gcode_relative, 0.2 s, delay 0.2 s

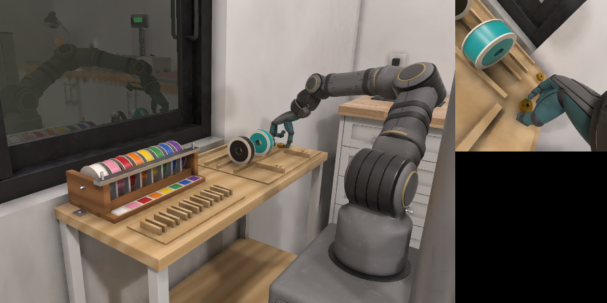R 438 -346 -1, 0 0 -100, 100 0 0, 22, tips 13 15 104, 13 63 106, 5 36 62. Base. Camera -76 667 322, 55 -78 -30, -81 -58 2

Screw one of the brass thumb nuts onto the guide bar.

G91 G1 X0.0 Y0.0 Z0.0 A0.0 B0.0 C0.0 S10.4
M100 (thumb) 0.1 2.9 0.0
M100 (index) 0.0 -4.3 0.2
